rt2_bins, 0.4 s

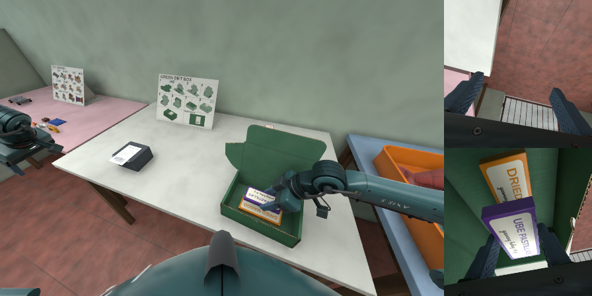R 371 -148 89, 22 45 -87, -90 44 -1, 51. L 470 642 169, 15 48 -87, -96 27 -1, 91. Base. Head 0 41. Camera 113 0 543, 75 0 -66, 0 -100 0

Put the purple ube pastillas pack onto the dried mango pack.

0 127 128 93 128 128 128 150 128 128 128 128 128 128 43 128 128 128 128 128
